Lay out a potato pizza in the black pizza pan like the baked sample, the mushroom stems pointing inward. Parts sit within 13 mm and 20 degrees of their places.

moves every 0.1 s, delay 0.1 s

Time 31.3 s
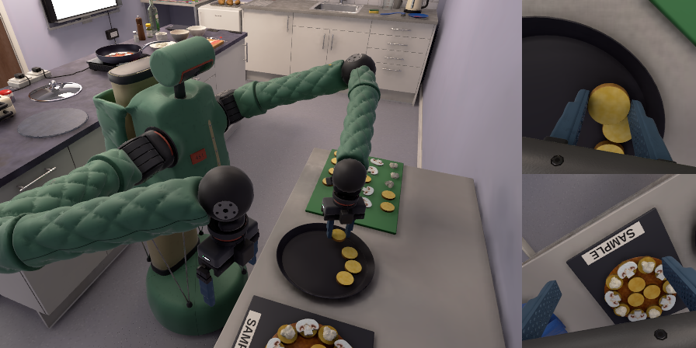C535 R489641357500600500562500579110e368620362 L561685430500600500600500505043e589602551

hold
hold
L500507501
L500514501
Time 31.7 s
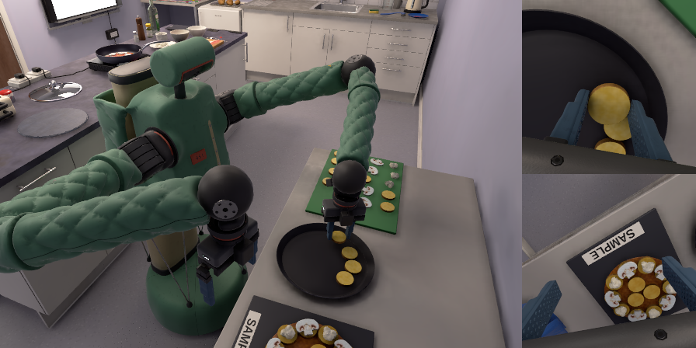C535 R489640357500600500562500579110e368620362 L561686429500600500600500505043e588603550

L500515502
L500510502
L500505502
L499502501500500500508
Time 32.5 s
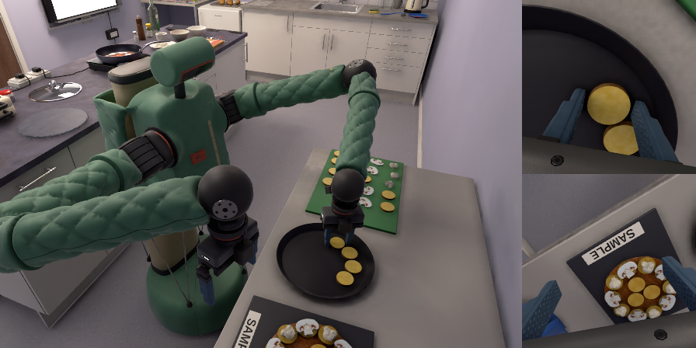C535 R489641357500600500562500579110e368620362 L561692429500600500600500505051e589606549

hold
hold
hold
hold
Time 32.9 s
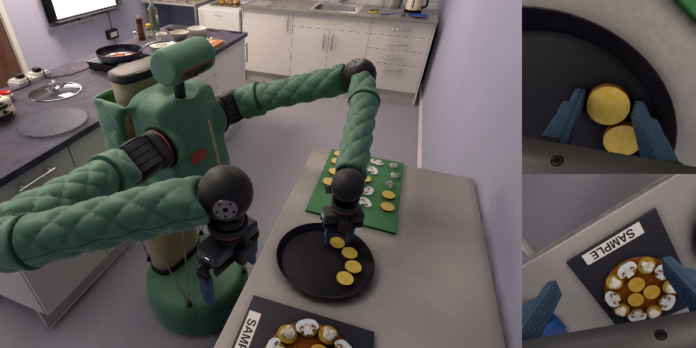C535 R489641357500600500562500579110e368620362 L561692429500600500600500505051e589605549

L500492501
L501485502
L504478505500497500500
L509476509500494500503e499493506
L518478516500492500500e501493514
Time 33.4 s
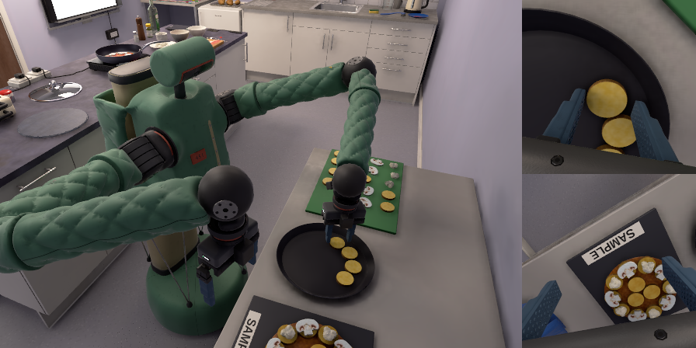C535 R489641357500600500562500579110e368620362 L562686430500600500600500508051e589602552

L526482522500491500500e504496520
L534488528500490500500e508501526
L538492531500490500500e509504529
L538496532500490500500e508505528
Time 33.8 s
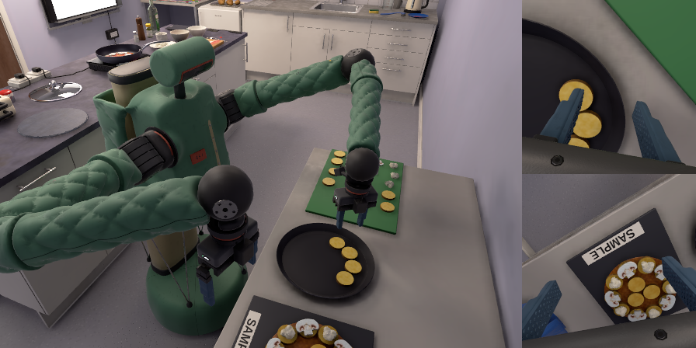C535 R489640357500600500562500579110e368620362 L574680440500600500598500521054e591600565

L539498532500490500500e507506528
L539499532500490500500e507507527
L539501533500490500500e507509526
L539501532500490500500e506509525
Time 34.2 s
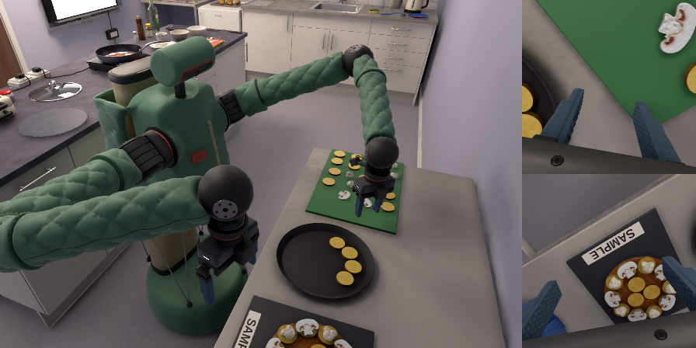C535 R489641357500600500562500579110e367620362 L590680452500600500594500535054e594601580

L538503531500490500500e505509522
L533504528500490500500e504509518
L528504524500491499500e504508514
L520503517500492499500e503506507
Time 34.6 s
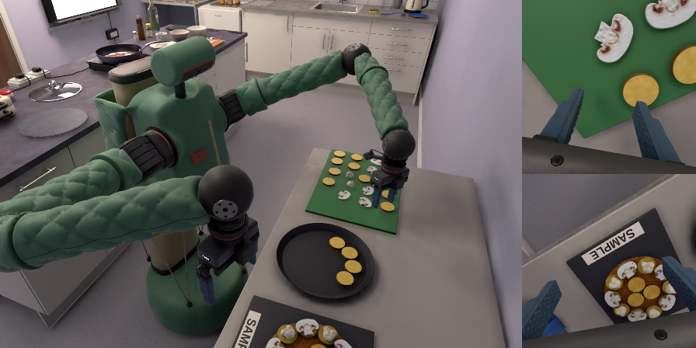C535 R489641357500600500562500579110e367620362 L605682464499600500588501548054e595604590

L513501511500494500500
L506500506500496500500
hold
hold
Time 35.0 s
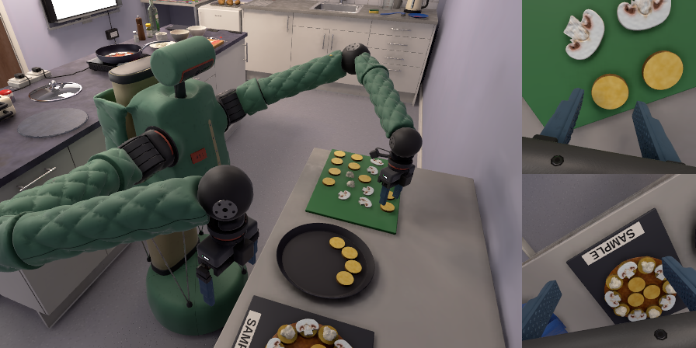C535 R489641357500600500562500579110e367620362 L610683468500600500584500554054e595604593

hold
L500507501
L500515501
L500519501
L500515501
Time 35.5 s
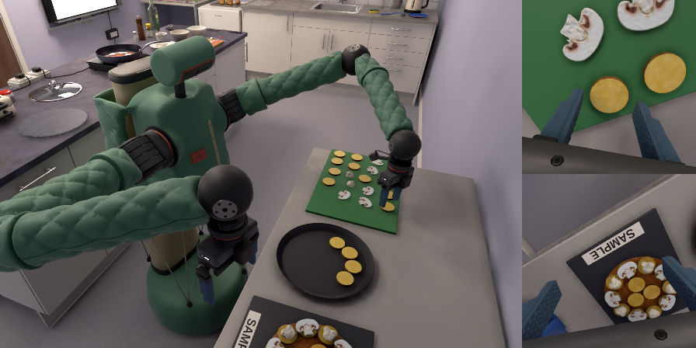C535 R489641357500600500562500579110e367620362 L610687468500600500584500554054e596607592

L500509502
L500502502
hold
L499499501500500500486
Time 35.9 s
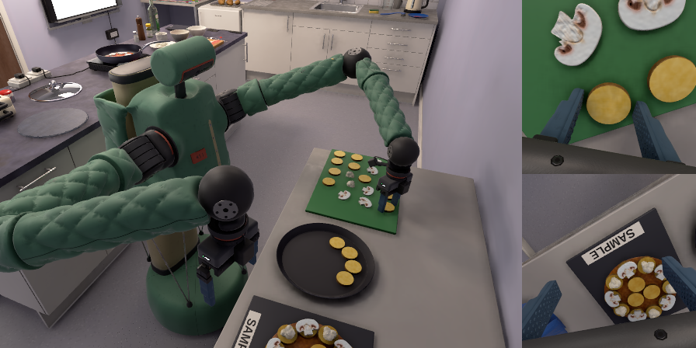C535 R489641357500600500562500579110e367620362 L610691468500600500584500554054e597608592

hold
hold
hold
hold
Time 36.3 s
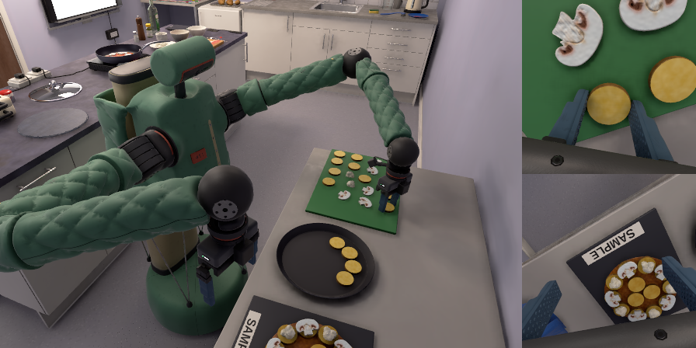C535 R489641357500600500562500579110e367620362 L610691468500600500584500554043e597608592

hold
L500493502e499498493
L499487501
L494480498
L487478494
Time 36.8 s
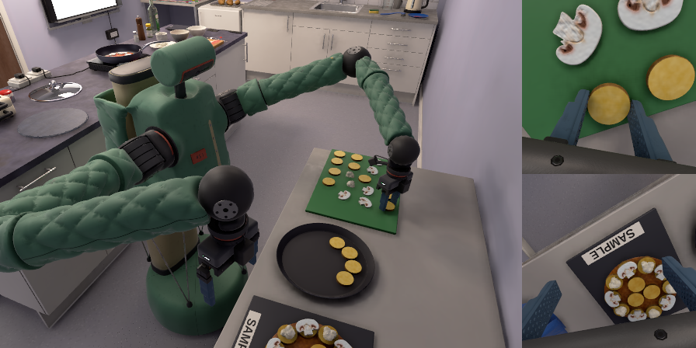C535 R489641357500600500562500579110e367620362 L609688468500600500584500554043e596606592

L476480488e496490482
L467484482500499500500e495489476
L458488477e495490470
L453493475e495493467
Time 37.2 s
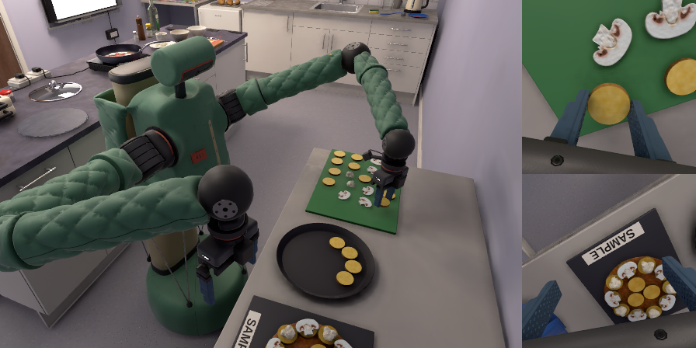C535 R489641357500600500562500579110e367620362 L599680462500600500583500555043e593600585

L451497474e495494464
L450499474e494495462
L451500474500499500500e493495461
L451502474e492497460
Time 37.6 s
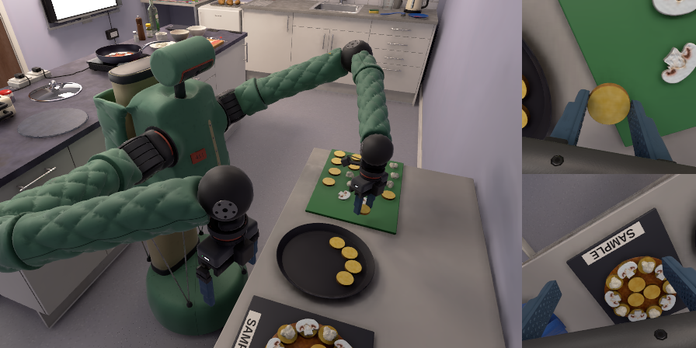C535 R489641357500600500562500579110e367620362 L579680450500600500583500555043e590596572

L450504474e491498458
L452507474499499501500e490500458
L458508477
L465509482
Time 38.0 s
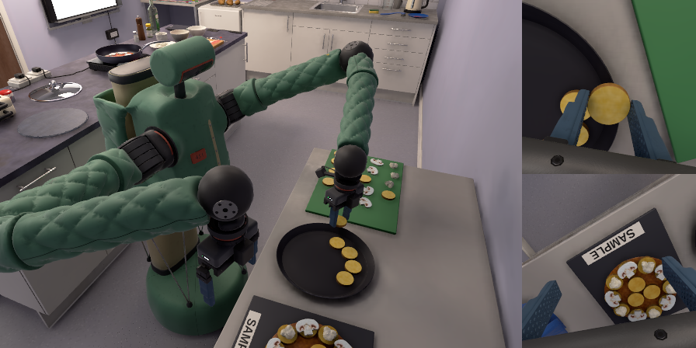C535 R489641357500600500562500579110e368620362 L559682439500600500582500557043e586594557

L474507488500500500500
L484505493
L493502497
hold
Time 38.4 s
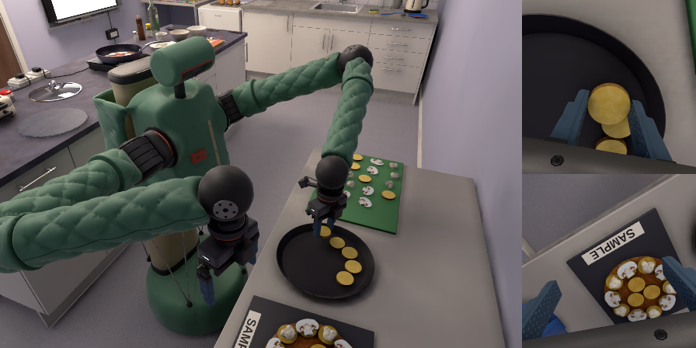C535 R489641357500600500562500579110e368620362 L549686434500600500582500557043e585595550

hold
hold
L499506501
L499514501e501508490
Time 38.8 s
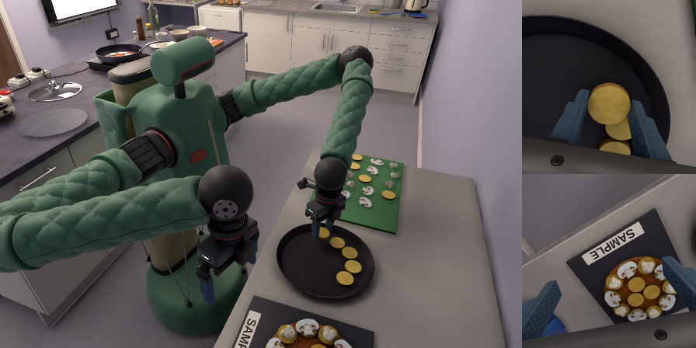C535 R489640357500600500562500579110e368620362 L549687433500600500582500557043e585595550

L499515501
L500509501
L500504502
L500501502499500500509
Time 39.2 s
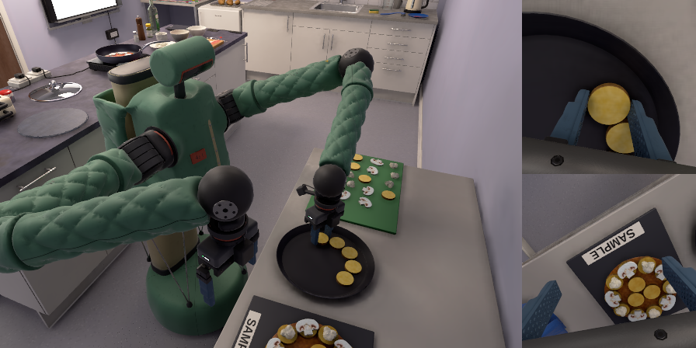C535 R489641357500600500562500579110e368620362 L549692433500600500582500557043e585596549

hold
hold
hold
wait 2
L499492501
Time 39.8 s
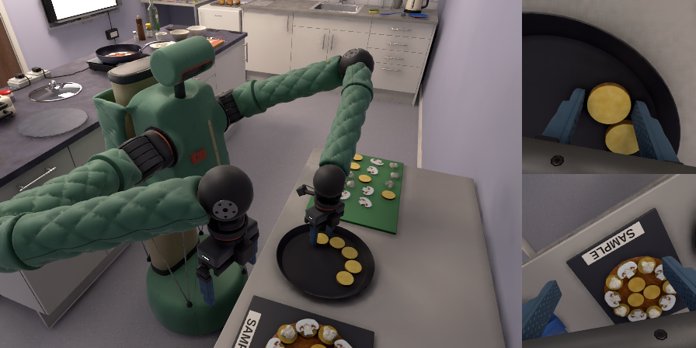C535 R489641357500600500562500579110e368620362 L549692433500600500582500557052e585597549

L500485503
L501478508500505500500
L503476516500511500503
L507478528500516500500e506499524
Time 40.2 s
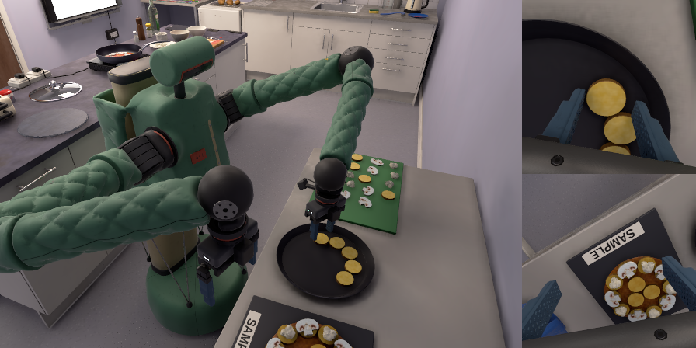C535 R489641357500600500562500579110e368620362 L549686435500600500585500553052e585595551

L510482539500519500500e509500534
L512488549500520500500e512505542
L513492555500520500500e514509549
L514496557501519500500e513512551
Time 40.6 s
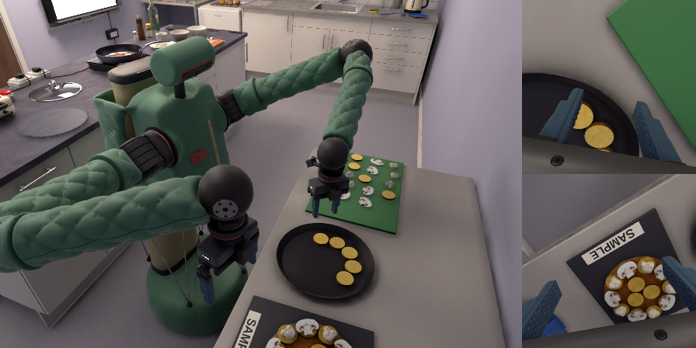C535 R489640357500600500562500579110e368620362 L554680454500600499597500525055e590595573

L515498558501520500500e511514553
L514500557501520500500e509516554
L514501557500520500500e507518555
L514502557500519500500e505520556
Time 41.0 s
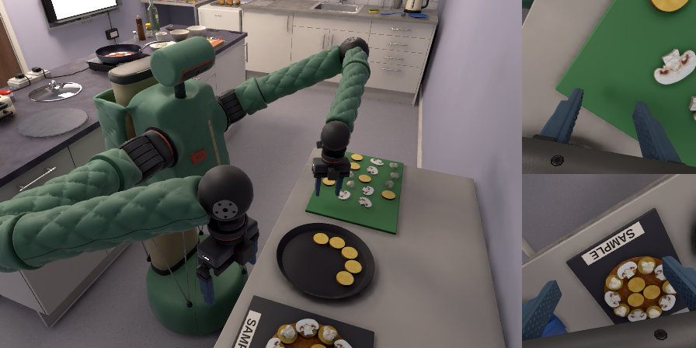C535 R489641357500600500562500579110e367620362 L560680478500600500600500496055e593600598

L514503557501519500500e502520555
L512504550501520500500e500519547
L510504541501519500500e499518539
L507503529500516500500e499515526
